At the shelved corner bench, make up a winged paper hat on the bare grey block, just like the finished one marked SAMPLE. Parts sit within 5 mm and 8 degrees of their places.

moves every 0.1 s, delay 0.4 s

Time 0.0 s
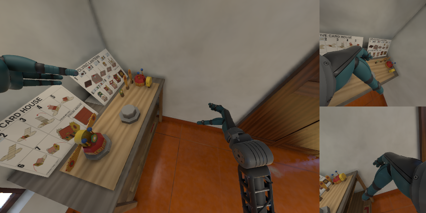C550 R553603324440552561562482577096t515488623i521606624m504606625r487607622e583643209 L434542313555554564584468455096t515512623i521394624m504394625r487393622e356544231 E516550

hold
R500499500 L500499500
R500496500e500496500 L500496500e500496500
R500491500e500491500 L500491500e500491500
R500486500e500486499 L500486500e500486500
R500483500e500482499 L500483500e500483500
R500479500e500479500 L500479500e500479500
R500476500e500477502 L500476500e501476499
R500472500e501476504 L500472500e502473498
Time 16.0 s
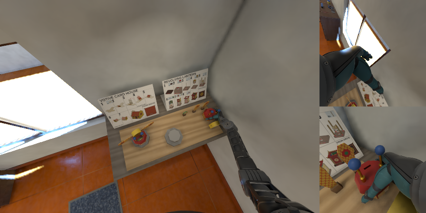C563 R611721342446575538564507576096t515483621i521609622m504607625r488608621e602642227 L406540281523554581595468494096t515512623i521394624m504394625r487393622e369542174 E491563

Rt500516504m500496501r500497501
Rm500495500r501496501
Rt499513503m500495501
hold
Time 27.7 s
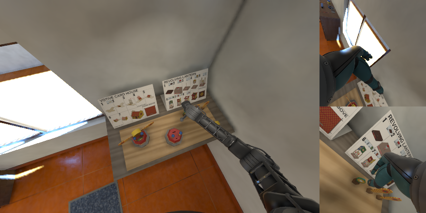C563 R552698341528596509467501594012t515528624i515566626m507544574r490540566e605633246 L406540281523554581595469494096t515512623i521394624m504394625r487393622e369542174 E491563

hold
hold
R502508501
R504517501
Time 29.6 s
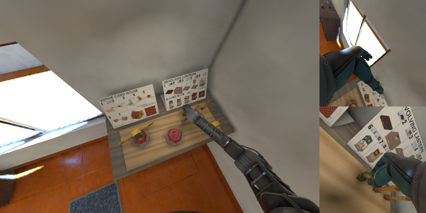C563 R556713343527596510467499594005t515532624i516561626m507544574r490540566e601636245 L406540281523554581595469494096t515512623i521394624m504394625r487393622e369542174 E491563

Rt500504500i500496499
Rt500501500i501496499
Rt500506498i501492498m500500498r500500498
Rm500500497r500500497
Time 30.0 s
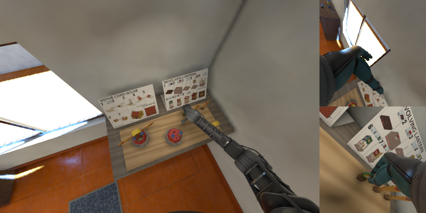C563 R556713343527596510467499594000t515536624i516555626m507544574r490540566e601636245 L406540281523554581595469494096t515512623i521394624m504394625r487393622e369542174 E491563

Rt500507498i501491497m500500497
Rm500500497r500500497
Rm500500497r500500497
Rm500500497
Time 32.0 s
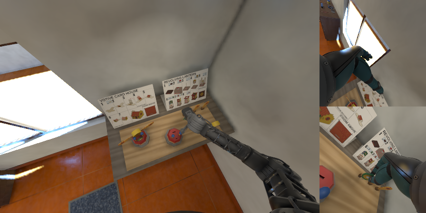C563 R545676313527596510467499594000t515537625i516553626m507544567r490542559e618629235 L406540281523554581595468494096t515512623i521394624m504394625r487393622e369542174 E491563

R478522468e487514489
R484536482e489511491
R491539493e492508493
R497535499e495504494
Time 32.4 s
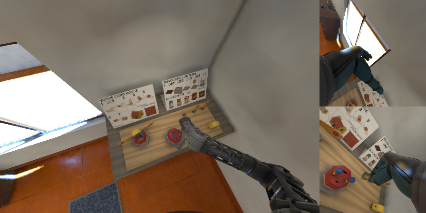C563 R538667292527596510467499594000t515537625i516553626m507544566r490542559e616632229 L406540281523554581595468494096t515512623i521394624m504394625r487393622e369542174 E491563

R498527501
R499515501
hold
hold
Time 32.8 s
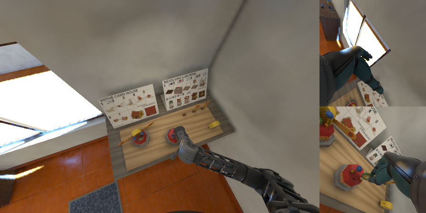C563 R532682286528596510467500594000t515537625i516553626m507544566r490542559e613636225 L406540281523554581595469494096t515512623i521394624m504394625r487393622e370542174 E491563

hold
Rt501506498i501495498r500499500
hold
hold
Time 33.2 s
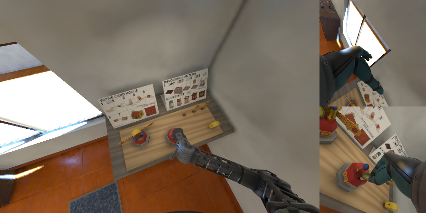C563 R532687286527596510467500594000t515537625i516553626m507544566r490542559e612636225 L406540281523554581595469494096t515512623i521394624m504394625r487393622e369542174 E491563

Rr500499500
Ri500498499
Rt501505499i500499500
hold
hold
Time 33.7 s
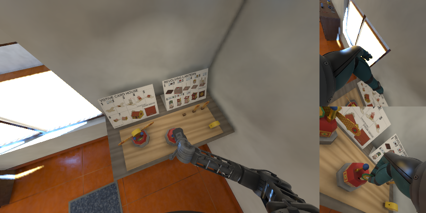C563 R532687286527596510467500594000t515536625i517551625m507544566r490541559e612636225 L406540281523554581595468494096t515512623i521394624m504394625r487393622e369542174 E491563

Rr500499499
hold
hold
R500502500500501500500r500499500
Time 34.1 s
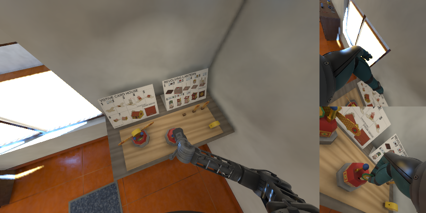C563 R532687286527596510467500594000t515536625i516553626m507544566r490541559e612636225 L406540281523554581595469494096t515512623i521394624m504394625r487393622e369542174 E491563

R500503500501503501500
R499504500501504502500r500499500
R499503500501503502500
hold
R500501500501501501500
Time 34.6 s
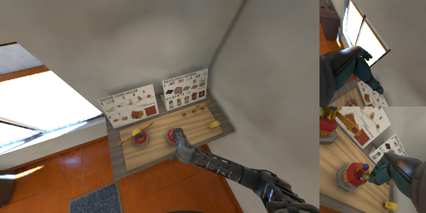C563 R532687286527596509468500595000t515536625i516553626m507544566r490539558e612636224 L406540281523554581595468494096t515512623i521394624m504394625r487393622e369542174 E491563

R500501500
hold
hold
hold
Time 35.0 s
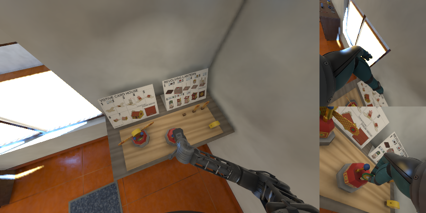C563 R531688286526596510472498596000t515536625i516553626m507544566r490539558e611637223 L406540281523554581595469494096t515512623i521394624m504394625r487393622e369542174 E491563

hold
R500502500
R500503501500499500500
R501504501
R501503501
R501504500
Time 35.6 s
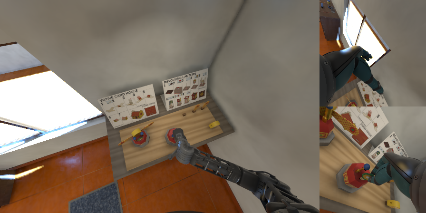C563 R531689286525596510472497596000t515536625i516553626m507544566r490539558e611637223 L406540281523554581595469494096t515512623i521394624m504394625r487393622e369542174 E491563

R500504500
hold
R499501500
hold
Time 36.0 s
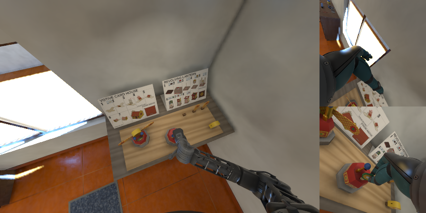C563 R532690286525596510471497596000t515536625i516553626m507544566r490539558e612637223 L406540281523554581595468494096t515512623i521394624m504394625r487393622e369542174 E491563

R500500500
hold
hold
hold
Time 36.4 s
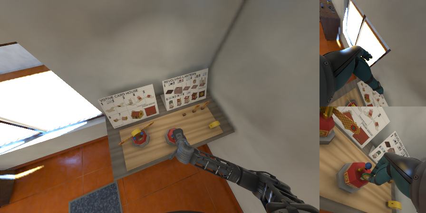C563 R531691286525596510471497596000t515536625i516553626m507544566r490539558e611637223 L406540281523554581595468494096t515512623i521394624m504394625r487393622e369542174 E491563

R500507500
R501512501
R501510500
R501504500500499500500
hold
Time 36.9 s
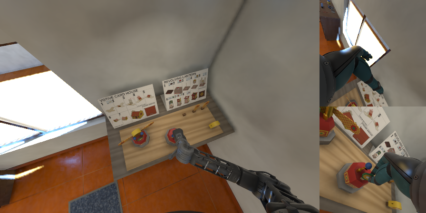C563 R531691286525596510471497596000t515536625i516553626m507544566r490539558e611637223 L406540281523554581595469494096t515512623i521394624m504394625r487393622e369542174 E491563

hold
hold
Rt500502500i500499500
Rt500501500i500501500
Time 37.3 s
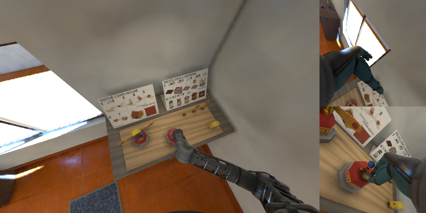C563 R532694287525596510470497595000t515536625i516553626m507544566r490539558e611637223 L406540281523554581595469494096t515512623i521394624m504394625r487393622e369542174 E491563

Rt500498500i500502500
Rt500496499i499504500
Rt500490499i498514500m500500502r500500502
Rt500490499i497519500m500500505r500500503
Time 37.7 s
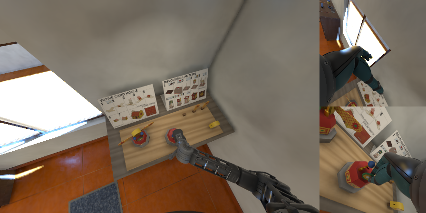C563 R532694287525596510470497595000t515536625i516553626m507544566r490539558e611637223 L406540281523554581595469494096t515512623i521394624m504394625r487393622e369542174 E491563

Rt501495500i499512499m500500506r500501506
Rt500502500i500502499m500500505r500501506
Rr500501505
Rr500502505
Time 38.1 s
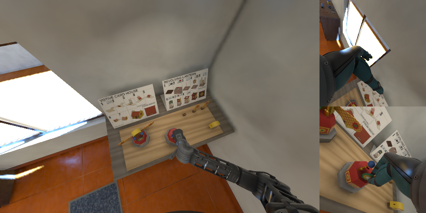C563 R532695287525596510470497595006t515530624i515559627m507544567r490538559e611637223 L406540281523554581595468494096t515512623i521394624m504394625r487393622e369542174 E491563

Ri500498500m499500501r500502504
hold
hold
R500491500m500500501r500501501
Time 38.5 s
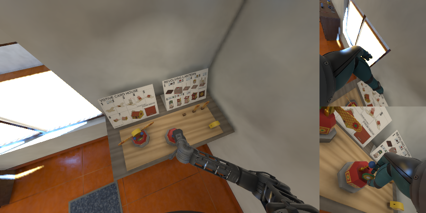C563 R532695287525596510470497595010t515529624i515565625m507544573r490539566e611637223 L406540281523554581595468494096t515512623i521394624m504394625r487393622e369542174 E491563

R500482500
R500473501r500499498
R499469500r500499497e504496507
R499472500
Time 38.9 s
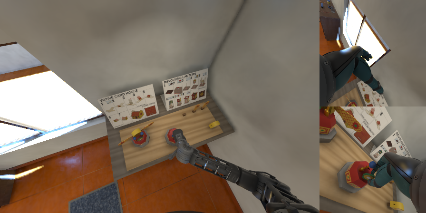C563 R532694286525596510470497595009t515529624i515564626m506544574r490541569e612637223 L406540281523554581595469494096t515512623i521394624m504394625r487393622e369542174 E491563

R500479501
R500490500r500499499
R500496500
hold
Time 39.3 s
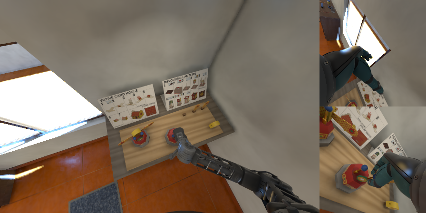C563 R532683287525596511470497595009t515530624i515564626m506544574r490541567e613635225 L406540281523554581595469494096t515512623i521394624m504394625r487393622e369542174 E491563

hold
hold
Rt500496501i500506501m500500504
Rt500483502i501519502m499504521
